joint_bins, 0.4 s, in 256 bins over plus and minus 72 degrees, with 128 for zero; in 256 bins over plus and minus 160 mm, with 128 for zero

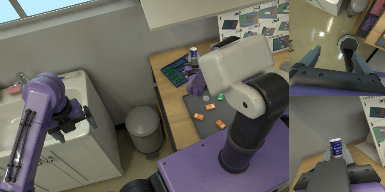R joints 108 -10 5 91 -115 -90 -166, 661 -256 928, 89 -45 -3, -45 -89 0, 31. L joints 159 80 60 120 9 -158 -67, 340 341 1205, 0 0 -100, 0 -100 0, 94. Torso joints 768. Base. Camera -71 197 1827, 56 -12 -82, -39 -91 -14

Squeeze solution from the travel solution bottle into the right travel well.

128 128 128 128 128 128 128 3 128 128 128 128 128 128 128 255 128 128 128 128
